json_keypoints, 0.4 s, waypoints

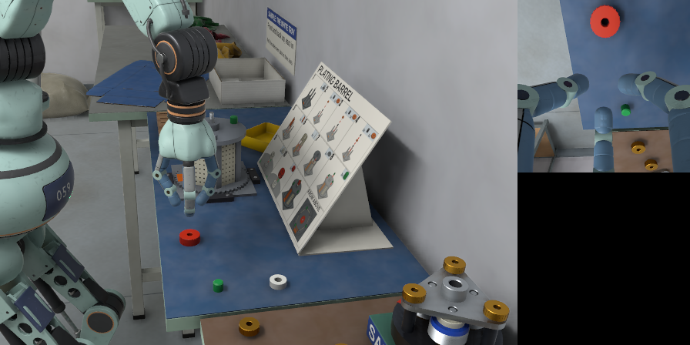R 398 -249 110, 0 1 -100, 96 -26 0, 31, tips 0 -24 147, 20 12 146, -20 11 147. Base. Camera 585 -1061 556, -8 90 -43, 99 10 3
{"arm": {"points": [398.5, -249.5, 230.2, 373.9, -242.0, 110.3, 422.8, -255.4, 110.1], "thumb": [0.0, -23.7, 146.6], "index": [20.2, 11.5, 146.4], "middle": [-20.2, 11.5, 146.9]}, "base": [0.0, 0.0, 0.000]}

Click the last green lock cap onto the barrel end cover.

{"arm": {"points": [455.1, -329.4, 172.1, 430.9, -322.7, 52.1, 480.1, -336.2, 52.2], "index": [20.0, 11.5, 146.5], "middle": [-20.1, 11.4, 147.0]}, "base": [0.0, -0.1, 0.000]}
